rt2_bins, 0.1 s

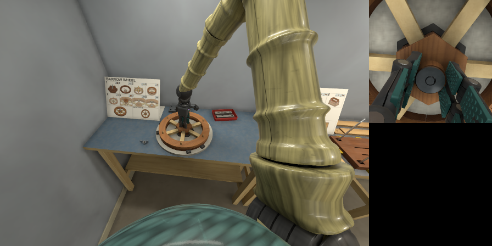R 691 -288 71, 0 0 -100, -72 69 0, 36. Base. Head -24 43. Camera 126 -35 646, 67 -30 -68, -41 -91 0

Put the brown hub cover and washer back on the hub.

0 128 128 126 128 128 128 193 128 128 128 128 128
